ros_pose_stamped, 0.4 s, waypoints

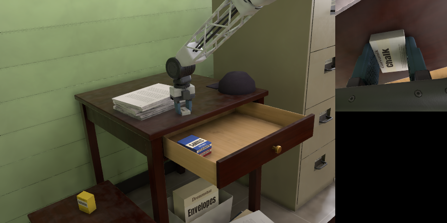R 674 811 141, 0 0 -100, 47 -88 0, 38. Camera -573 668 607, 92 16 -35, 14 -99 -8
pose: {position: {x: 0.6745, y: 0.8112, z: 0.1408}, orientation: {x: 0.970, y: 0.243, z: 0.000, w: 0.001}}
gripper: {position: 0.0380}

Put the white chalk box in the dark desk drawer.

pose: {position: {x: 0.6744, y: 0.8111, z: 0.1705}, orientation: {x: 0.970, y: 0.243, z: 0.000, w: 0.001}}
gripper: {position: 0.0277}
